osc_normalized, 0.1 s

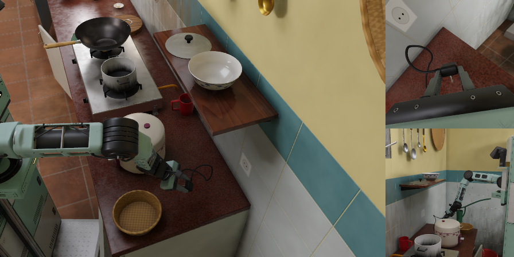R 802 46 915, 65 7 -75, -17 -96 -23, 39. Camera 764 -743 2100, 4 68 -73, 100 -1 5

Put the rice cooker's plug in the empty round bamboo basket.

[-0.138, -0.047, 0.012, 0.003, 0.003, -0.054, 0.47]
